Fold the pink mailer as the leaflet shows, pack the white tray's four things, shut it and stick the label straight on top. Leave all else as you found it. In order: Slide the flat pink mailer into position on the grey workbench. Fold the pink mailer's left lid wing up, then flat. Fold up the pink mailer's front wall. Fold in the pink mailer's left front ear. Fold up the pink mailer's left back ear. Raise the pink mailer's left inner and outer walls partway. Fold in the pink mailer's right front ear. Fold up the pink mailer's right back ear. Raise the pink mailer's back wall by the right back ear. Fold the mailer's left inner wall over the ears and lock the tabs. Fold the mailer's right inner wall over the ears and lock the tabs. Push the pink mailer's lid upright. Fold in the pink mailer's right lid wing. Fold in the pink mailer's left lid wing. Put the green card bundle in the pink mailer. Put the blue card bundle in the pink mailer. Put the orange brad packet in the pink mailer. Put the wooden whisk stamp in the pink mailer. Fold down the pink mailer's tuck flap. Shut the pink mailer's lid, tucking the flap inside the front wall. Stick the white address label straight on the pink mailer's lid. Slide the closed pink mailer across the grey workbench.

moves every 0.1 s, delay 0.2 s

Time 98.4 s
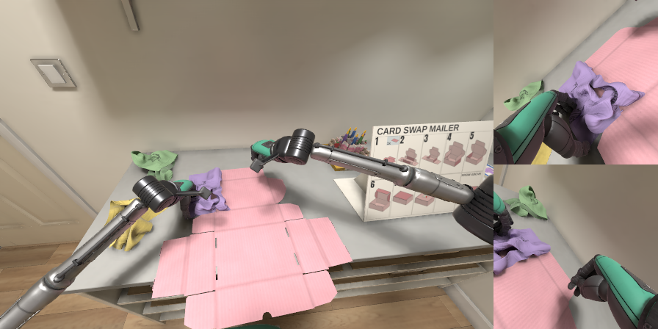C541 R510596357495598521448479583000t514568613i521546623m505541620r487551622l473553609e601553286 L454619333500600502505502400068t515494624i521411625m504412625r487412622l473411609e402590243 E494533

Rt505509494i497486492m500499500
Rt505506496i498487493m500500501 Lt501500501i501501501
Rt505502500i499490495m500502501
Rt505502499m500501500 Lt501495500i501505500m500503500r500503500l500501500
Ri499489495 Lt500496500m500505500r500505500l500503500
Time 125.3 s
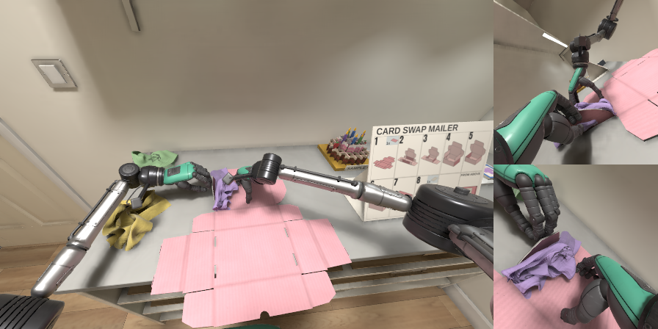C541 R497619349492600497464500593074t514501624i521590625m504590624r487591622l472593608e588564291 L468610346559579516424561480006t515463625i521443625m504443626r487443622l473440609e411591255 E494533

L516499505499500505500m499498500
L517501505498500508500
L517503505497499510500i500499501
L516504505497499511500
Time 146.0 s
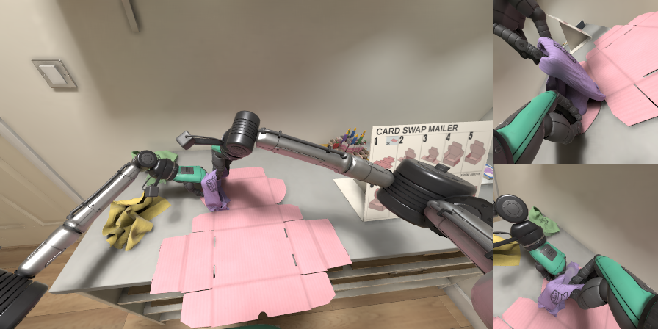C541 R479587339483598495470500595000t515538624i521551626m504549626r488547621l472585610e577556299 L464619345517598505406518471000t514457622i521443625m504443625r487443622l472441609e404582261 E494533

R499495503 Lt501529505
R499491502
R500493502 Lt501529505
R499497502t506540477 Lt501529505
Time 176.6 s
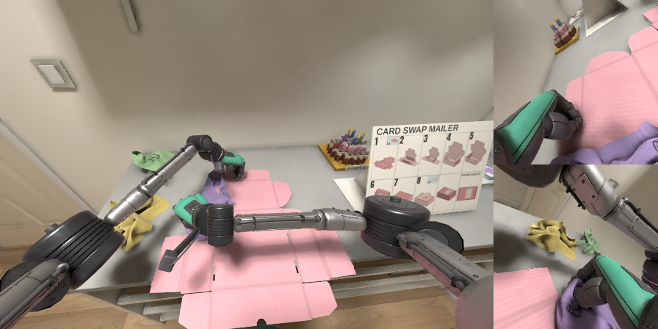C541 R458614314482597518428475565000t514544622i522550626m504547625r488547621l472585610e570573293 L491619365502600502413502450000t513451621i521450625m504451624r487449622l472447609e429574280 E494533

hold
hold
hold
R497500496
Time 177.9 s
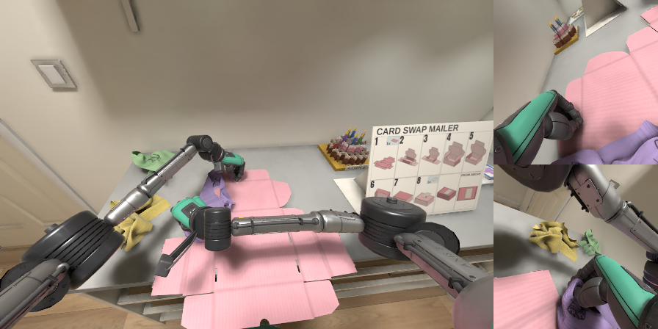C541 R457614312482597518428475565000t514544622i522550626m503547625r488547621l472585610e569574292 L491619365502600501413502450000t513451621i521451624m504451624r487449622l472447609e429574280 E494533

hold
R498501497
hold
R497501495
R496500494e497499502
R496500494
hold
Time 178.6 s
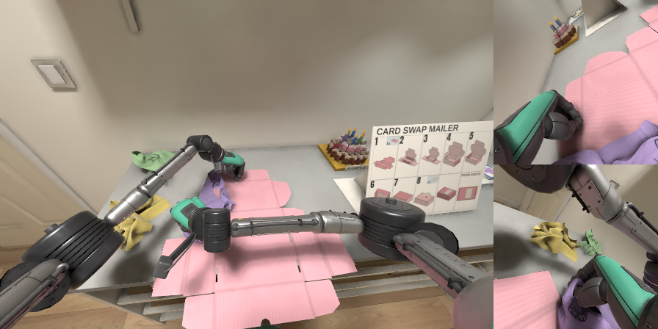C541 R456614311482597518428475565000t514544622i522550626m503547625r488547621l472585610e569574293 L491619365502600501413502450000t513451621i521451624m504451624r487449622l472447609e429574280 E494533

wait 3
L498511501
L498513501
hold
R498501497
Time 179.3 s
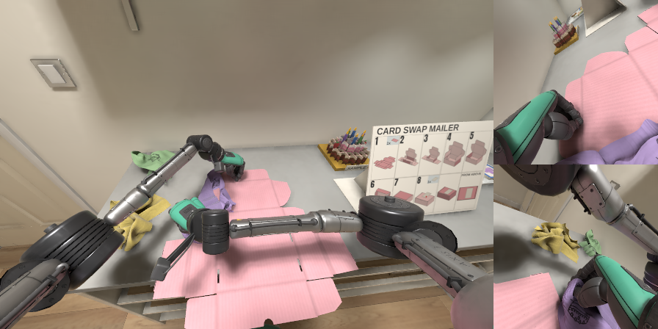C541 R456614311482597518428475565000t514544622i522550626m503547625r488547621l472585610e568574293 L491619365502600502413502450000t513451621i521452624m504451624r487449622l472447609e429574280 E494533

hold
hold
R497500496
R497500495
hold
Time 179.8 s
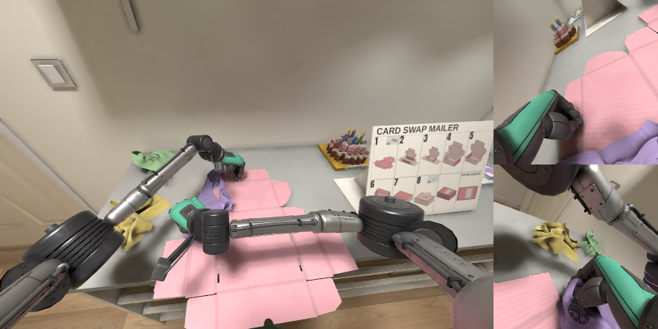C541 R456614311482597518428475565000t514544622i522550626m503547625r488547621l472585610e568574293 L491619365502600502413502450000t513451621i521452624m504451624r487449622l472447609e429574281 E494533

R497501495
hold
R497500496
hold
hold
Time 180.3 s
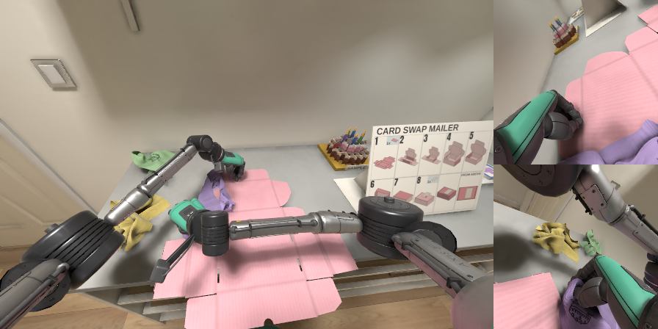C541 R456614310482597518428475565000t514545622i522550626m503548626r488547621l472585610e568574293 L491619365502600502413502450000t513451621i521452624m504451624r487449622l472447609e429574281 E494533

R497500496
R496500495
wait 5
R497500495
hold
R496500495
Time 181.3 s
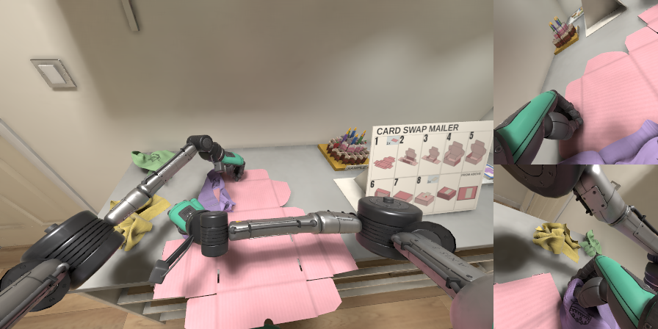C541 R456614310483597518428475565000t513545622i522550626m503548626r488547621l472585610e568574293 L491619365502600502413502450000t513451621i521452624m504451624r487449622l472447609e429574280 E494533

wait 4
R497500495
hold
hold
R496500495
hold
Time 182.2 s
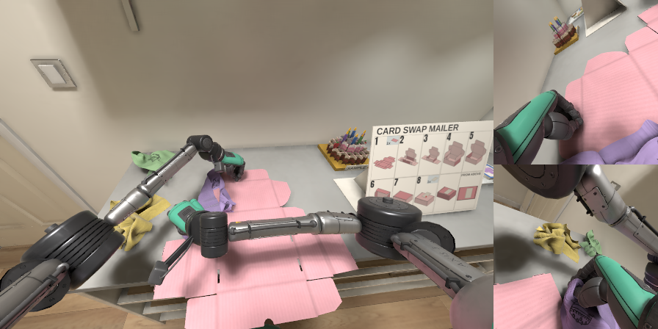C541 R456614309483597518428475565000t513545622i522550626m503548626r488547621l472585610e568574293 L491619365502600502413502450000t513451621i521452624m504451624r487449622l472447609e429574280 E494533

hold
hold
R497500495
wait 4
R496500495
hold
hold
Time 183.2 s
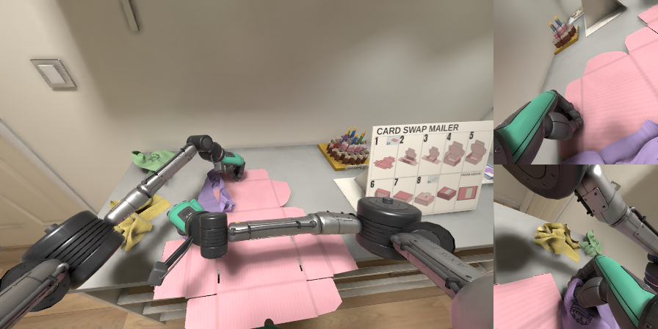C541 R456614309483597518428475565000t513545622i522550626m503548626r488547621l472585610e568575293 L491619365502600502413502450000t513451621i521452624m504451624r487449622l472447609e429574280 E494533

hold
hold
R505500501499497502500
R514500506499494502500
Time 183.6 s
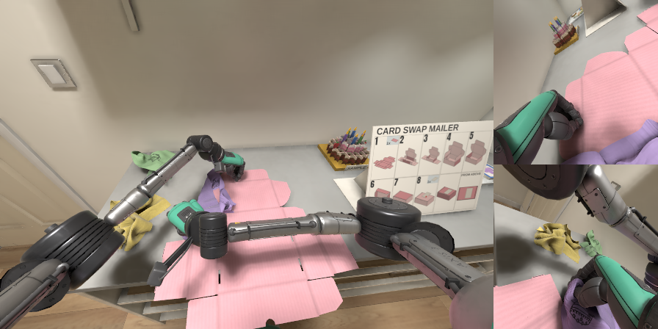C541 R455614309483597518428475565000t513545622i522550626m503548626r488547621l472585610e567575293 L491619365502600502413502450000t513451621i521452624m504451624r487449622l472447609e429574280 E494533

R519500509499492502500 L498513501
R519500511500493502500 L498512501
R513500509500495502500 L498507500
L498501500
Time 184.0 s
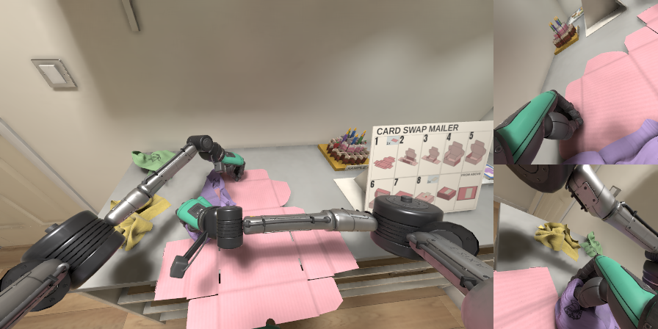C541 R462614312478596517423473558000t513545622i522550626m503548626r488547621l472585610e577572292 L491619365502600502413502450000t513451621i521452624m504451624r487449622l472447609e430574281 E494533

L499497500
L498493501t508468479
L491493505500497500500
L483496509500494500500
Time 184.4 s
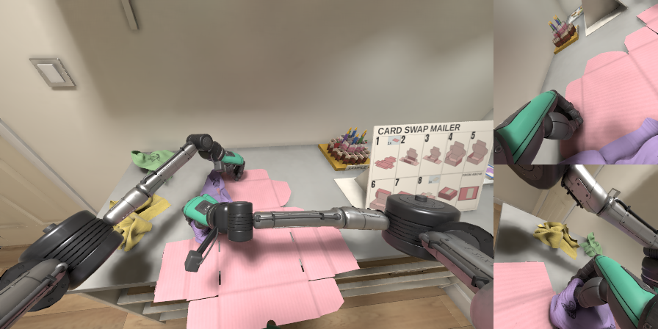C541 R463614312477596516422472556000t513545622i522550626m503548626r488547621l472585610e580571291 L491617364501600501413501450000t513450621i521450625m504450624r487449622l472447609e429574280 E494533

L478500512499493501500
L479501512499493501500
R500501500 L487504507
R502501499 L495508502500498500500
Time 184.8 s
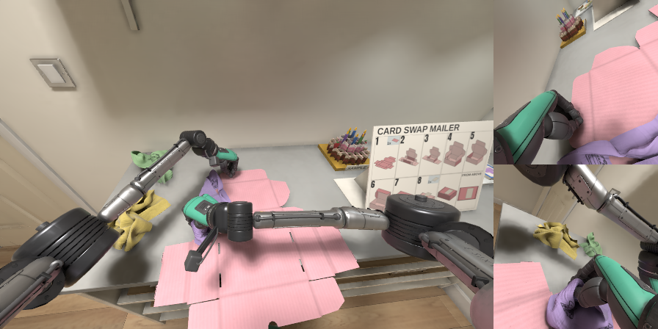C541 R463614312477596516422472556000t513545622i522550626m503548626r488547621l472585610e580571291 L483617368500600500418500443000t513450621i521450625m504450624r487449622l472447609e427572281 E494533

R509502495500501500500 L500510500
R518503492501502501500e517500492 L501510500
R523504490502503502500 L500511499
R522504490501502502500 L500514499
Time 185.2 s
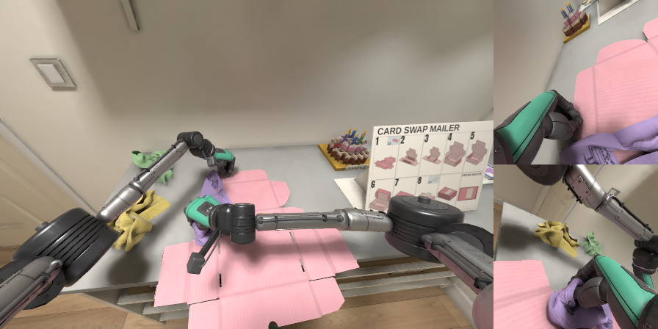C541 R467614311477596517423472557000t513545622i522550626m503548626r488547621l472585610e583571290 L482619370500600501419501441000t513450621i521451624m504450624r487449622l472447609e428573281 E494533

R513504494500501501500
hold
R500501501
hold
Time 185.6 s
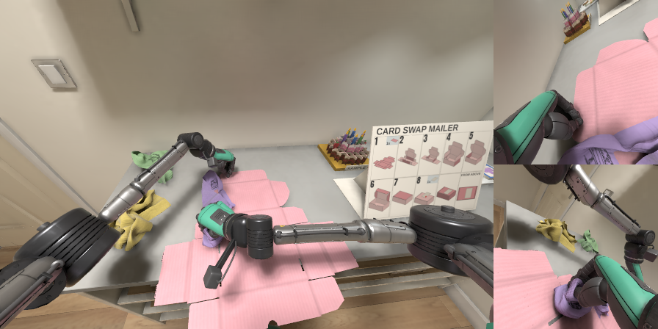C541 R473615309475595519425469558000t513545622i522550626m503548626r488547621l472585610e589572286 L482619370501600501419501441000t513450621i521452624m504451624r487449622l472447609e428573281 E494533

R501501500
R504502497500501500500
R508503494500502500500
R510503492499503500500
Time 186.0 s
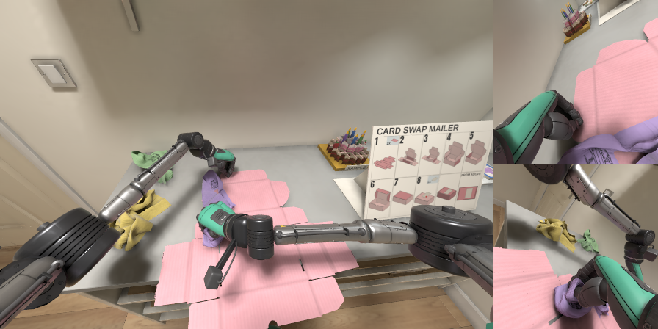C541 R474615308476595519425469558000t513545622i522550626m503548626r488547621l472585610e590572286 L482619370501600501419501441000t513450621i521452624m504451624r487449622l472447609e428573281 E494533

R509503492
R506502494499501500500
hold
hold
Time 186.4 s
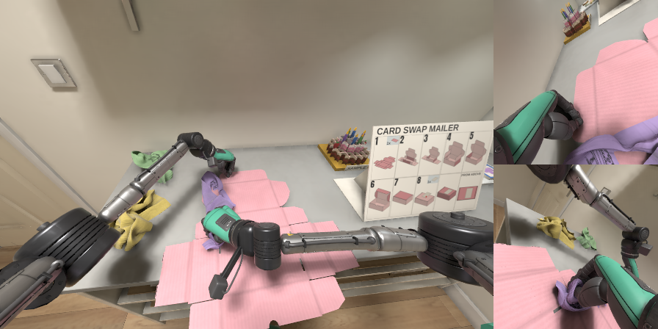C541 R477616306476595520427469561000t513545622i522550626m503548626r488548621l472585610e593573283 L482619370501600501419501441000t513450621i521452624m504451624r487449622l472447609e428573281 E494533

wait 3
L498515499
L498516499
hold
L498517499
hold
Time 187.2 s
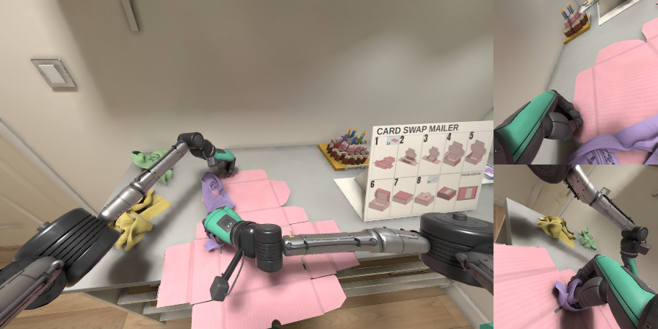C541 R477616306476595521427469561000t513545622i522550626m503548626r488548621l472585610e593573283 L482619370501600501419502441000t513450621i521452624m504451624r487449622l472447609e428573281 E494533

hold
R499502497
R499502495
R499502495
hold
R500501497
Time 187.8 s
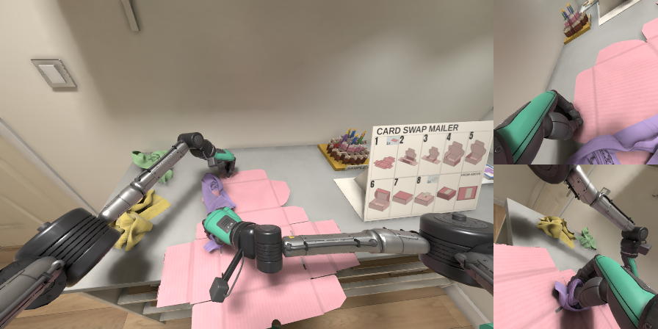C541 R477616305476595521427469561000t513545622i522550626m503549626r488548621l472585610e593573283 L482619370501600501419502441000t513450621i521453624m504451624r487449622l472447609e428573281 E494533

hold
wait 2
R499502495
R499502493
hold
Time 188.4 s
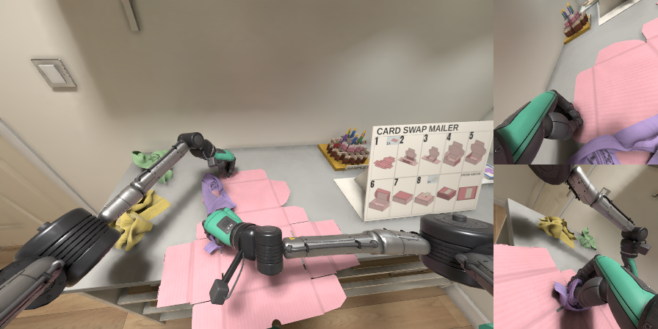C541 R477616305476595521427468561000t513545622i522550626m503549626r488548621l472585610e593573282 L482619370501600501419502441000t513450621i521453624m504451624r487449622l472447609e428573281 E494533

hold
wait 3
R499501494
R499501492
R500502493
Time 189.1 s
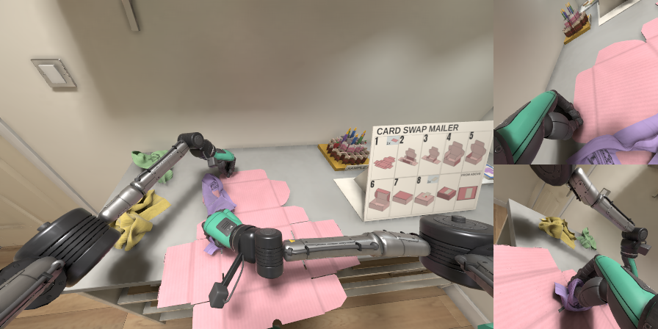C541 R477616304476595521427468561000t513546622i522550626m503549626r488548621l472585610e593574282 L482619370501600501419502441000t513450621i521453623m504451624r487449622l472447609e428573281 E494533

hold
hold
hold
hold
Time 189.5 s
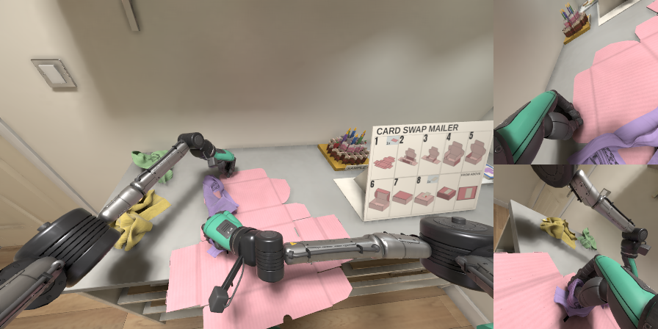C541 R477616303476595521427468561000t513546622i522550626m503549626r488547621l472585610e593574282 L482619370501600501419501441000t513450621i521453623m504451624r487449622l472447609e428573281 E494533

R499502495
R499502493
R499501493
hold
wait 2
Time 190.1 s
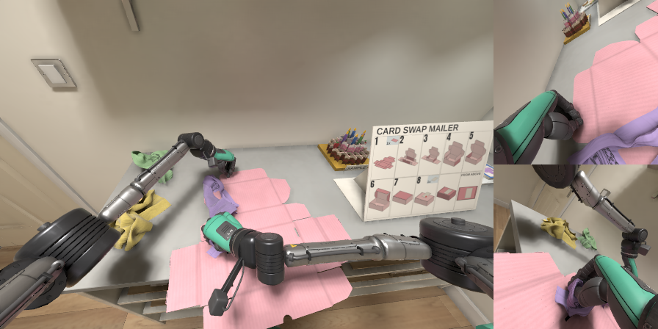C541 R478616302476595521427468561000t513546622i522550626m503549626r488547621l472585610e593574281 L482619370501600501419501441000t513450621i521453623m504451624r487449622l472447609e428573281 E494533

hold
R499502493
R499502491
hold
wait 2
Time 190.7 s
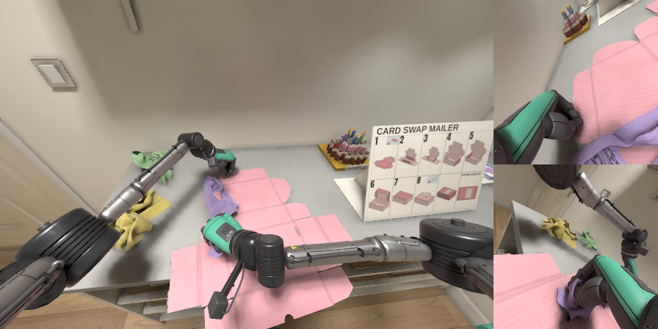C541 R478616300476595521427468561000t513546622i522550626m503549626r488547621l472585610e593575281 L482619370501600501419501441000t513450621i521453623m504451623r487449622l472447609e428573281 E494533

L497516500
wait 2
R499501493
R499501491
Re499499501
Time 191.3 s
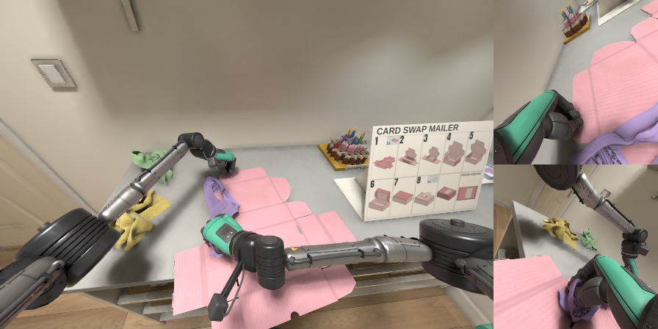C541 R478616300476595521427468561000t513546622i522550626m503549626r488547621l472585610e593575281 L482619370501600501419501441000t513451621i521453623m504451623r487449622l472447609e428573281 E494533

hold
R498502495
R498502495
hold
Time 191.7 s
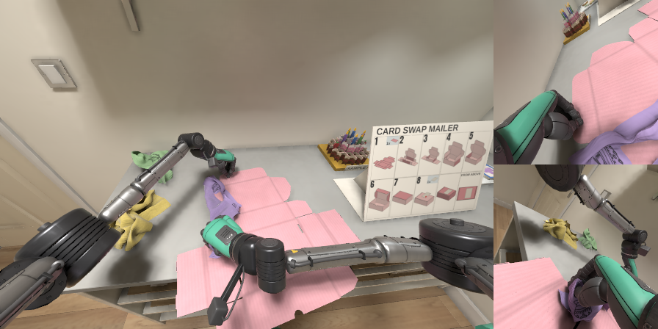C541 R478616299476595521427468561000t513546622i522550626m503550626r488547621l472585610e593575281 L482619370501600501419501441000t513450621i521453623m504451623r487449622l472447609e428573281 E494533

hold
R499501493
R499501491
hold
R498502493
hold
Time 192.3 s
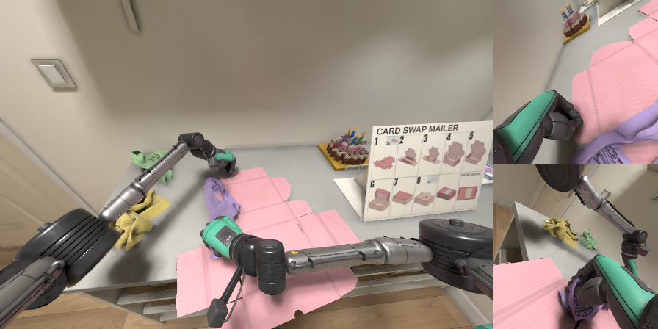C541 R478616299477595522427468561000t513546621i522551626m503550626r488547621l472585610e593575281 L482619370501600501419501441000t513451621i521453623m504451623r487449622l472447609e428573281 E494533

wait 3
R498501493
hold
R498501492
hold
R498502492
hold
hold
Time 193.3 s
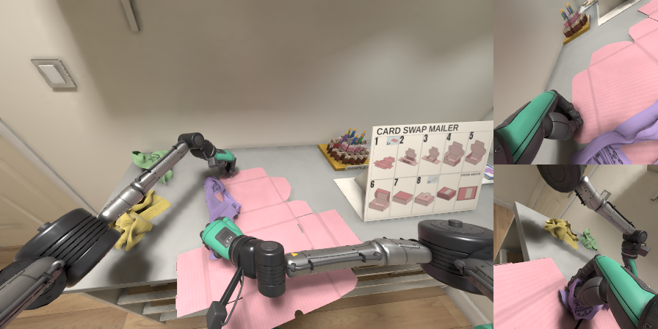C541 R478616298477595522427468561000t513546621i522551626m503550626r488547621l472585610e593575281 L482619370501600501419501441000t513451621i521453623m504451623r487449622l472447609e428573281 E494533

hold
R499501492
hold
hold
R498502492
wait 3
R498501491
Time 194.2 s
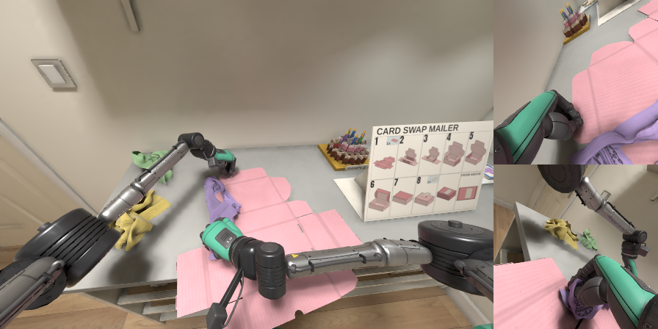C541 R478616298477595522427468561000t512547621i522551626m503550626r488547621l472585610e593576281 L482619370501600501419501441000t513451621i521453623m504451623r487449622l472447609e428573281 E494533

hold
hold
hold
R498502491
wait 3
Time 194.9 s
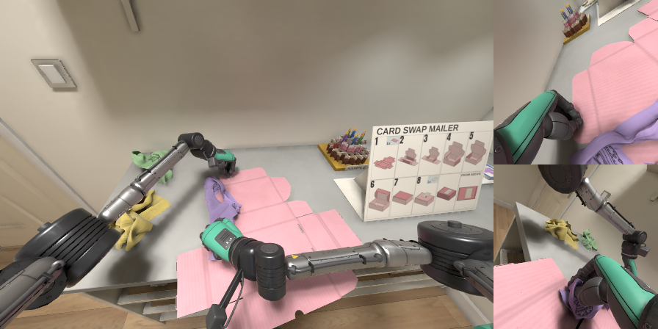C541 R478616297477595522427468561000t512547621i522551626m503550626r488547621l472585610e592576281 L482619370501600500419501441000t513451621i521453623m504451623r487449622l472447609e428573281 E494533

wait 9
R498502492
hold
hold
hold
